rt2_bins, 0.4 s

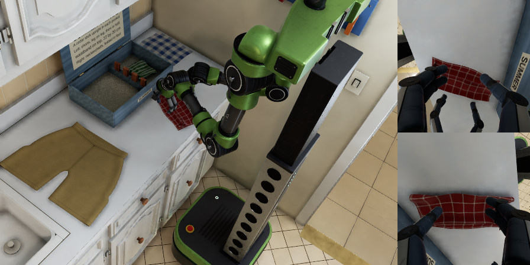R 464 -73 58, -1 3 -100, -97 25 2, 80, tips 0 -49 146, 12 48 147, -12 48 147. L 483 58 99, -3 -8 -100, 100 -9 -3, 60, tips 0 39 145, 12 -38 146, -12 -38 147. Base. Camera -259 1169 1539, 28 -58 -77, -79 -59 15

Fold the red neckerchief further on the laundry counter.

0 128 128 121 129 128 126 119 128 134 128 128 125 128 128 125 128 130 99 111 125 127 112 133 128 128 128 128 128 128 128 128 128 128 128 128
